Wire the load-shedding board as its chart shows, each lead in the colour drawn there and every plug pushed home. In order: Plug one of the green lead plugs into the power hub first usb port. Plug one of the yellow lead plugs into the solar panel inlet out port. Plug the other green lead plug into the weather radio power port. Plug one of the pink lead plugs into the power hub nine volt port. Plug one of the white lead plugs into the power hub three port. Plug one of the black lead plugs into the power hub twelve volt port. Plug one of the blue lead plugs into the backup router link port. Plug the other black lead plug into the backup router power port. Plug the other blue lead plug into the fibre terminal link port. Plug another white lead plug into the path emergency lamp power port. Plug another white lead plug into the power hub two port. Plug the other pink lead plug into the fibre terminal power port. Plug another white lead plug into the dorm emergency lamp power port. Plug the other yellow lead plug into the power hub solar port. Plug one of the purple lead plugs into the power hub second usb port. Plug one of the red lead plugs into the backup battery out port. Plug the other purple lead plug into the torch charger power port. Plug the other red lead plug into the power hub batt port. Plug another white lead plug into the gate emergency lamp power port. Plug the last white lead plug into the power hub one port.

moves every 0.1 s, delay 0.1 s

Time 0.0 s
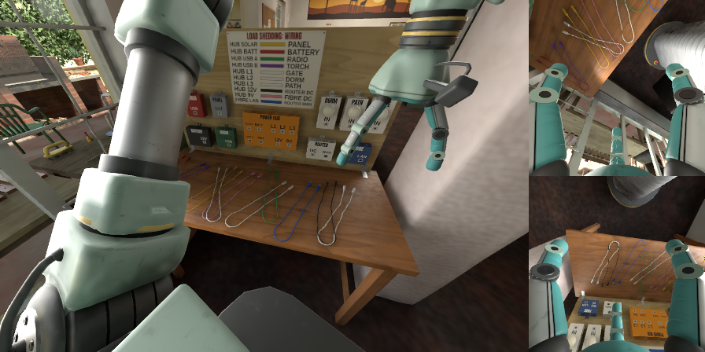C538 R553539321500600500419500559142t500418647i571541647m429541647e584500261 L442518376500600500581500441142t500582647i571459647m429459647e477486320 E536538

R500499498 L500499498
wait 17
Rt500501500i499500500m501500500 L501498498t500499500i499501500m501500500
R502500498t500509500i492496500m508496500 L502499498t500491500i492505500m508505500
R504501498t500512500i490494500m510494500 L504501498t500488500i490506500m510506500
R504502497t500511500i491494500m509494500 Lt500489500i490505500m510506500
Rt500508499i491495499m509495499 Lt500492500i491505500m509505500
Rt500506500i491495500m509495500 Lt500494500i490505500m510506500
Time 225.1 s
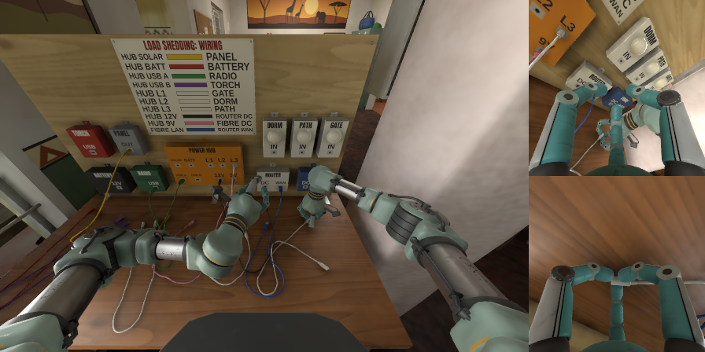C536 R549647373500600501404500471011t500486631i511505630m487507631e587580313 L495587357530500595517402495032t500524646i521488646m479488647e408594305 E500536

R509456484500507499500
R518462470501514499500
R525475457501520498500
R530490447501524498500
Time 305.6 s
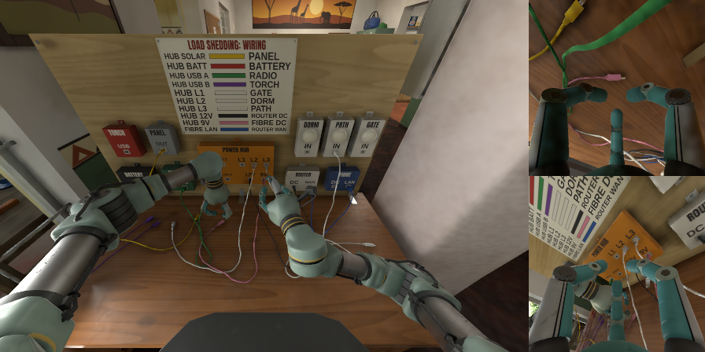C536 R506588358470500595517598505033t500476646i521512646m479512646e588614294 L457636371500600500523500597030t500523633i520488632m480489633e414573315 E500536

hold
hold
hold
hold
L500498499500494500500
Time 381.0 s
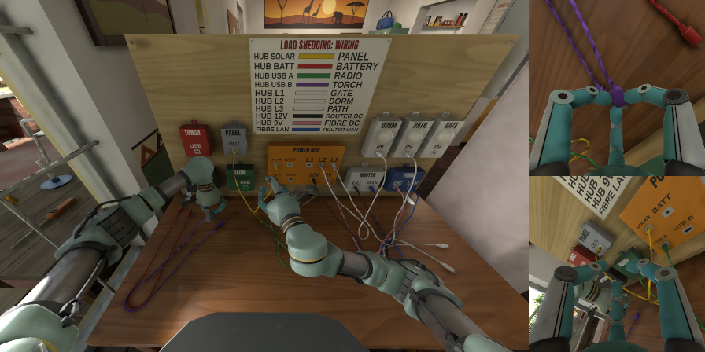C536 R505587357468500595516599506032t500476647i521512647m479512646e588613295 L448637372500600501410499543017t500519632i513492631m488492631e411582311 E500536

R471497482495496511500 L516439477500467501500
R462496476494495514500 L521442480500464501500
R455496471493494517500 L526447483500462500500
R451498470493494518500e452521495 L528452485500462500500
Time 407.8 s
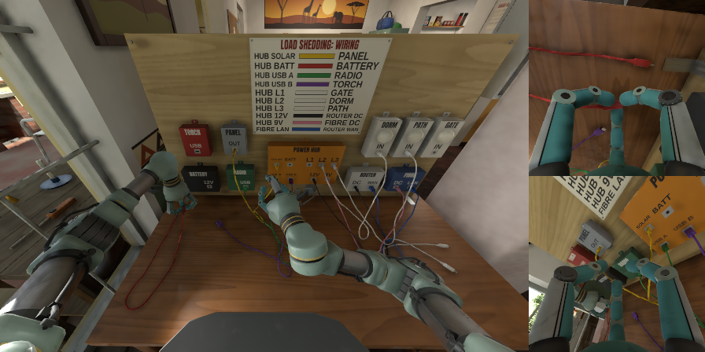C536 R505587358468500595517598505032t500476647i521512646m479512647e589612295 L416635378500600506444495583011t500513631i511495630m487493632e403584307 E500536

L525447470500492499500i495500498
R497498497 L535452474499492499500m508507493
R489497492500498500500 L544457478499492499500
R478497485500497500500 L550462481499492500500
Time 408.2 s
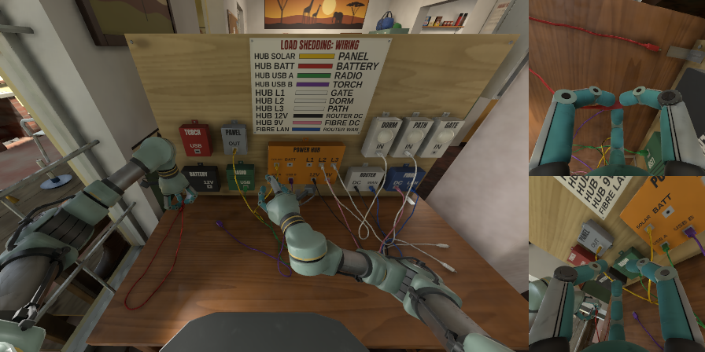C536 R504587358468500595517598505032t500476647i521512646m479512647e589612296 L425618369499600507436494577011t500513632i511495630m487493632e394577303 E500536

R467496478500495500500 L555465483499492500500
R458495473500494500500 L556467485500492500500
R451495471500494500500 L557468486500492500500
R450500472500494500500 L555470486500492500500t500498499i499498500m506505495
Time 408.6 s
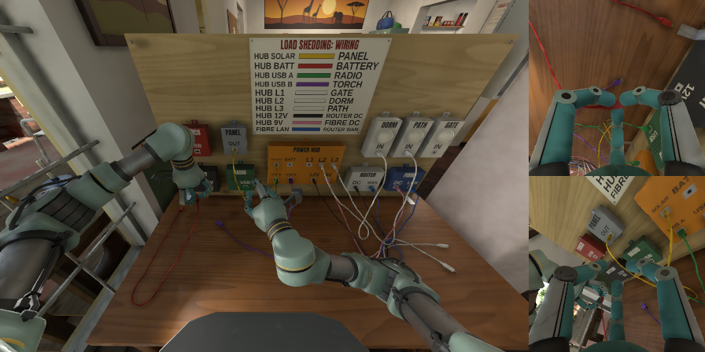C536 R492586350463500593516598506032t500476647i521512646m479512647e580615297 L443607363499600507429494571010t500513632i511495630m487493632e397567308 E500536

R453507477500495501500 L551472487500492500500
R462513485 L543476488500494500500m507506495
R472516492501498500500 L534480491500495499500
R483514497 L523486493
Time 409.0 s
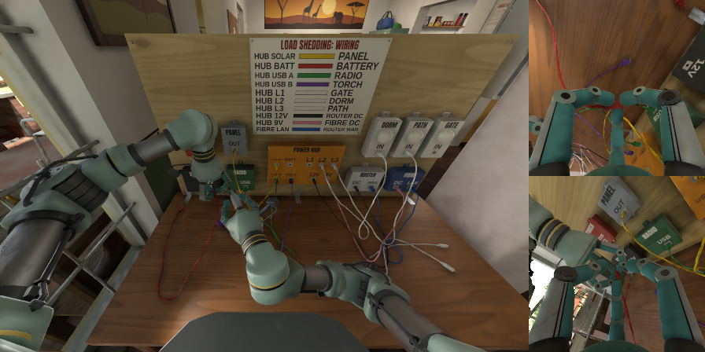C536 R476590343458500591515599507032t500476647i521512646m479512647e563620296 L460598359498600507423494564011t500513632i511494631m487493632e407555314 E500536

L513492496499498499500
hold
hold
hold
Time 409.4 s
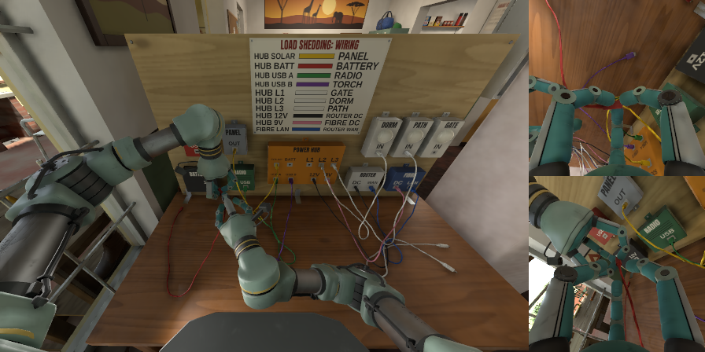C536 R474592343458500591516598508032t500476647i521512646m479512647e562620296 L464596358498600506422495562011t500513632i511494631m487493632e409553315 E500536

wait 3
L500499499
hold
hold
L501499499
hold
hold
R497503504501498501500t500506500i496498500m504498500
R492507510502496502500
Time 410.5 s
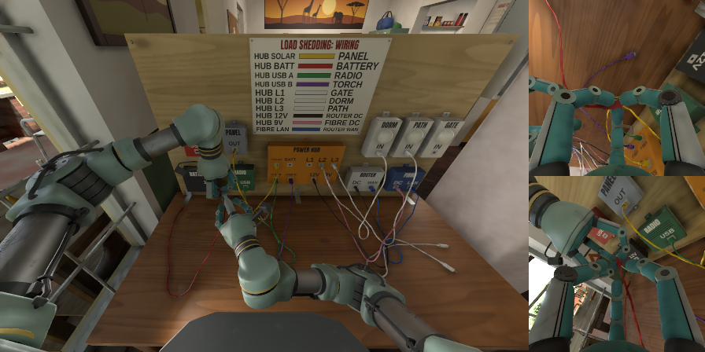C536 R474592343458500591516598508032t500476647i521512646m479512647e562620296 L463596359499600506422495562011t500513632i511494631m487493632e409553315 E500536

R490508515503495502500i496498500m504498500
R489507516503496502500t500501500i498499500m502499500
R491504515t500505498i494497498m506497498 Li499497500m507506494
R492501512t500501500i498499500m502499500e499489510
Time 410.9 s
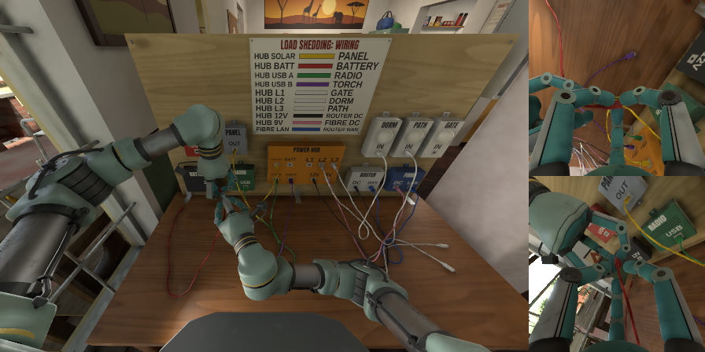C536 R470595348453496588513598511022t500482647i517510646m483510647e564617298 L463596359499600506422495563011t500513632i511494631m487493632e409553315 E500536

R495498508t500505498i494497497m506496497e499491508
Rt500499501i501501501m499500501
Ri501500501
Rt500502501i500500502m500500502
